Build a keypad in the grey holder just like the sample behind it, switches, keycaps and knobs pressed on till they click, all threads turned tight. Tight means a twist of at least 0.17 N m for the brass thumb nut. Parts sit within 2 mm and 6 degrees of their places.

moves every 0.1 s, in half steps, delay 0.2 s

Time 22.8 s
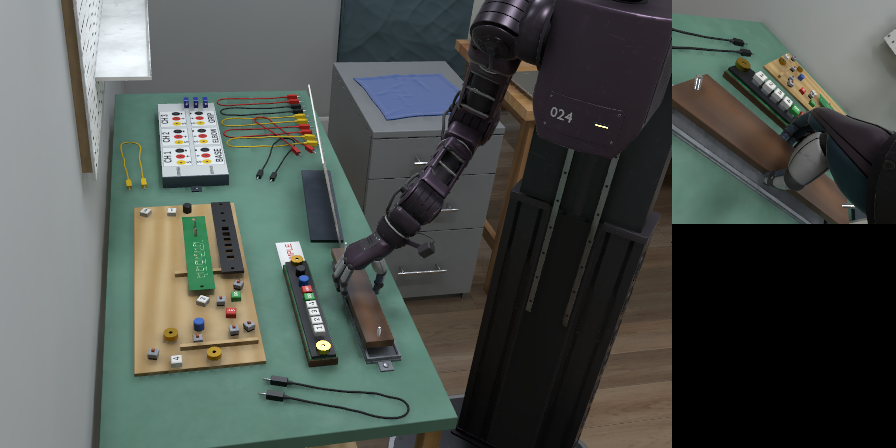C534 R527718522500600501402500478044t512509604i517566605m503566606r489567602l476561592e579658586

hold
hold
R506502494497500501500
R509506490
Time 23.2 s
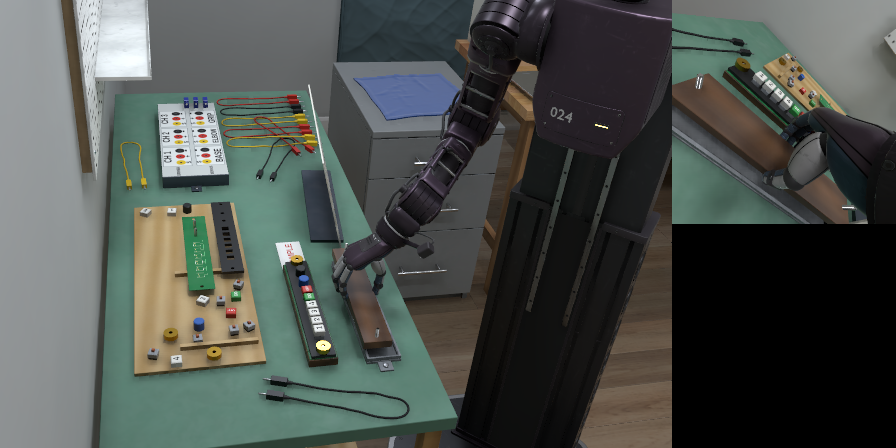C534 R527719522500600500402500478044t513509605i517566605m504566605r489566602l476561592e579658586

R511510491
R511510491498500499500
R508510494
R503510497
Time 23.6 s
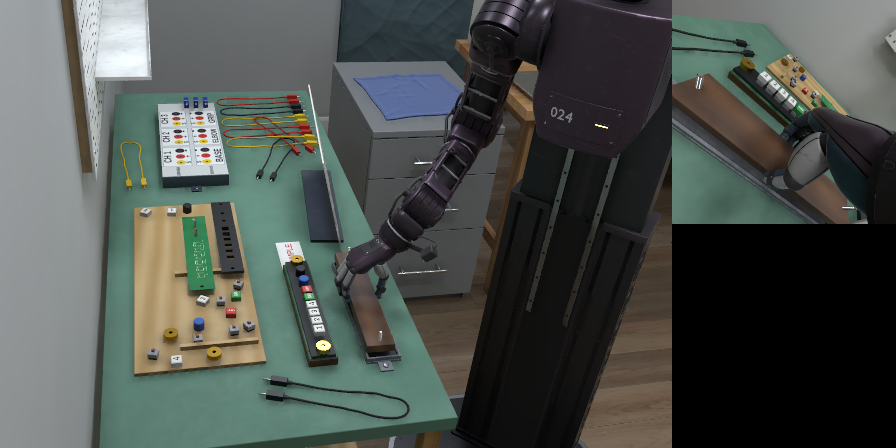C534 R528720520500600499403500478044t513509605i517566605m504566605r489566602l476561592e581659585

hold
R500504500
R501504498
R501504496
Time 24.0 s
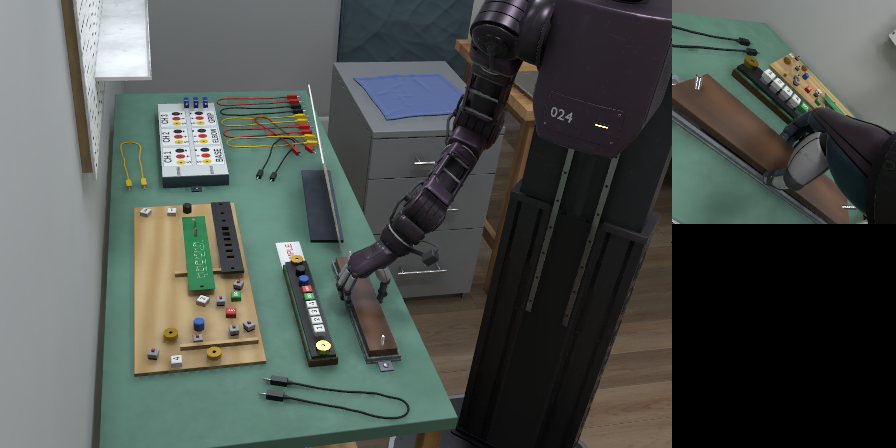C534 R529722520500600498403500478044t513509605i517566605m504566605r489566602l476561592e582659584

R501502496
R501502498
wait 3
Rt500517498i500491499m500495499r500498500
Rt500501500i500499500m500499500r500499500
